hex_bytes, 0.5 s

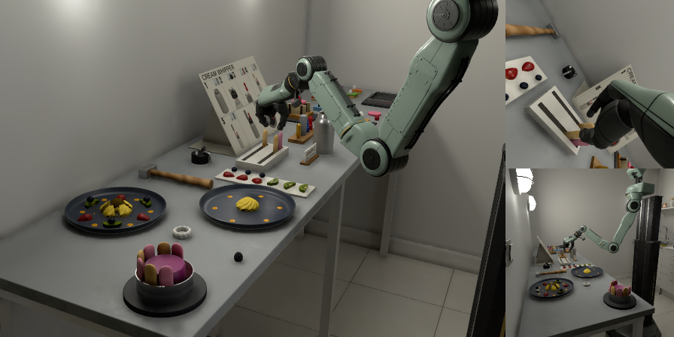R 81 533 1772, 10 91 41, -92 -7 39, 15, tips 19 32 149, 20 81 150, 8 52 90, -13 48 80. Base. Camera 672, 1 36 93, 100 -3 0

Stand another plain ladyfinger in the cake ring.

6808389F388D7EC92FDE8800800800800800800800800800800800800800800800
